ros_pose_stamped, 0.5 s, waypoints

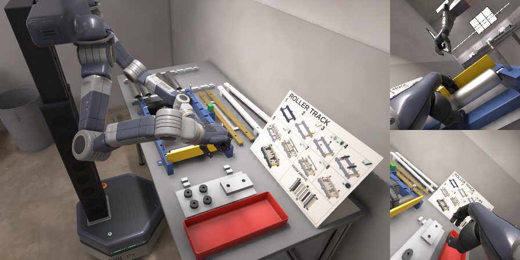R 362 -552 232, 25 5 -97, 95 17 25, 30, tips 15 24 124, 24 69 126, 6 69 125, -10 40 65, -21 39 59. L 380 -330 60, 1 -67 -74, 0 74 -67, 45, tips 15 -15 125, 24 -75 125, 6 -75 125, -10 -43 56, -22 -42 51. Base. Camera 81 -1111 794, 28 74 -61, 93 -36 -1
right_pose: {position: {x: 0.3624, y: -0.5520, z: 0.2315}, orientation: {x: 0.635, y: 0.762, z: 0.098, w: 0.079}}
right_gripper: {position: 0.0299}
right_thumb: {thumb_x: 0.0147, thumb_y: 0.0243, thumb_z: 0.1243}
right_index: {index_x: 0.0241, index_y: 0.0693, index_z: 0.1256}
right_middle: {middle_x: 0.0059, middle_y: 0.0692, middle_z: 0.1253}
right_ring: {ring_x: -0.0096, ring_y: 0.0403, ring_z: 0.0655}
right_little: {little_x: -0.0210, little_y: 0.0391, little_z: 0.0592}
left_pose: {position: {x: 0.3798, y: -0.3300, z: 0.0596}, orientation: {x: -0.003, y: 0.934, z: -0.357, w: 0.002}}
left_gripper: {position: 0.0447}
left_thumb: {thumb_x: 0.0152, thumb_y: -0.0152, thumb_z: 0.1247}
left_index: {index_x: 0.0238, index_y: -0.0749, index_z: 0.1252}
left_middle: {middle_x: 0.0060, middle_y: -0.0750, middle_z: 0.1250}
left_ring: {ring_x: -0.0100, ring_y: -0.0432, ring_z: 0.0557}
left_little: {little_x: -0.0220, little_y: -0.0420, little_z: 0.0508}
base: {forward: 0.0000, left: 0.0000, turn_left: 0.000}

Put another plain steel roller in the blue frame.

right_pose: {position: {x: 0.3624, y: -0.5518, z: 0.2317}, orientation: {x: 0.634, y: 0.763, z: 0.097, w: 0.080}}
right_gripper: {position: 0.0296}
right_thumb: {thumb_x: 0.0148, thumb_y: 0.0244, thumb_z: 0.1243}
right_ring: {ring_x: -0.0096, ring_y: 0.0404, ring_z: 0.0651}
right_little: {little_x: -0.0210, little_y: 0.0399, little_z: 0.0584}
left_pose: {position: {x: 0.3891, y: -0.2264, z: 0.1226}, orientation: {x: -0.065, y: 0.940, z: -0.334, w: -0.001}}
left_gripper: {position: 0.0619}
left_thumb: {thumb_x: 0.0152, thumb_y: -0.0072, thumb_z: 0.1237}
left_index: {index_x: 0.0238, index_y: -0.0849, index_z: 0.1252}
left_middle: {middle_x: 0.0060, middle_y: -0.0850, middle_z: 0.1250}
left_ring: {ring_x: -0.0099, ring_y: -0.0409, ring_z: 0.0643}
left_little: {little_x: -0.0219, little_y: -0.0403, little_z: 0.0576}
base: {forward: -0.0001, left: 0.0000, turn_left: 0.000}
